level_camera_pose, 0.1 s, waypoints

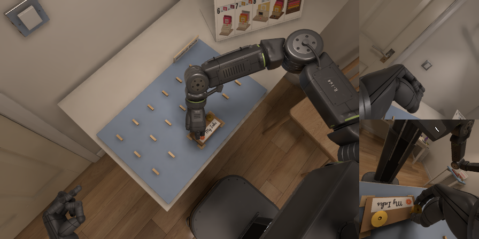R 87 799 248, 0 100 1, 8 1 -100, 17, tips 13 25 104, 20 54 105, 5 56 105, -9 36 47, -18 35 43. L -196 528 26, 47 -1 88, 88 -1 -47, 0, tips 18 -37 67, 15 -40 105, 5 -37 63, -8 -34 56, -19 -32 50. Camera 868, 3 94 33, 100 -3 0
R522700312500600501508501400017t500500500i500500500m500500500r500500500l500500500 L451632257547499588588499453000t500500500i500500500m500500500r500500500l500500500

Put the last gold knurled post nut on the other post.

R522702311500600500509500400002t500509498i499496499m499494498l501499501 L451632257547500588588500453000r500500501l500500501
